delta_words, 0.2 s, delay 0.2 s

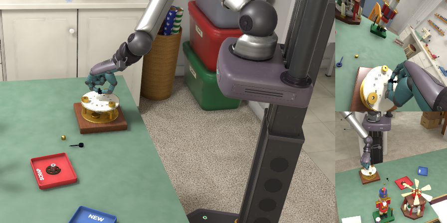R -137 873 1447, -3 100 1, -98 -3 22, 4, tips 18 33 106, 18 60 108, 6 45 65, -10 42 58, -22 42 52. Base. Camera 977, 6 54 84, 99 -11 0

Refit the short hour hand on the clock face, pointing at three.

R right 2 down 2 near 2 ccw 1 tipright 1 close 4t500503498i500496498m500500500r500500500l500500500
